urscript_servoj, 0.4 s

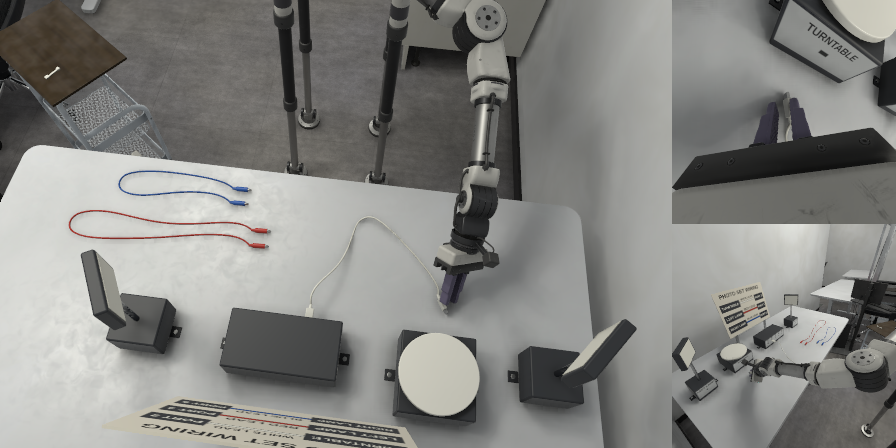R joints -73 73 109 68 -95 -23 -28, 854 335 26, 69 -9 -72, 42 -76 50, 17. Torso joints 687. Base. Camera 1246 122 1089, -45 -5 -89, -13 99 1
servoj([-1.2727, 1.2825, 1.9027, 1.1826, -1.6526, -0.4087, -0.4804])
rq_move(215)
set_torso([0.687])
set_base([0.000, 0.000, 0.0000])

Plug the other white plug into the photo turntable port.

servoj([-1.2632, 1.2861, 1.9125, 1.1863, -1.6359, -0.4020, -0.5083])
rq_move(216)
